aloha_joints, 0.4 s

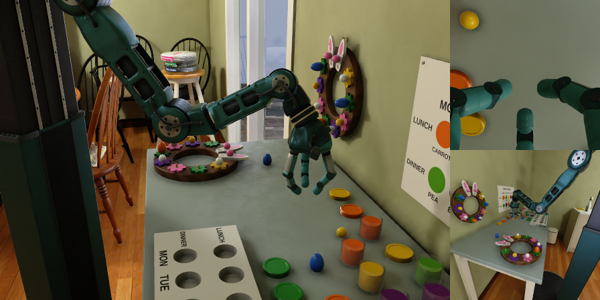R joints -14 26 91 -16 -81 -157, 566 90 85, -1 0 -100, -98 21 1, 30, tips 0 -24 152, 20 12 152, -20 12 152. Torso joints 735. Base. Camera 713 -779 521, -35 86 -37, 93 36 -2
[-0.242, 0.458, 1.587, -0.284, -1.413, -2.737, 0.21, 0.000, -0.024, 0.152, 0.020, 0.012, 0.152, -0.020, 0.012, 0.152, 0.735, 0.000, 0.000, 0.000]

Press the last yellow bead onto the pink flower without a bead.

[-0.154, 0.700, 1.076, -0.411, -1.207, -2.483, 0.21, 0.000, -0.024, 0.152, 0.020, 0.012, 0.152, -0.020, 0.012, 0.152, 0.735, 0.000, 0.000, 0.000]
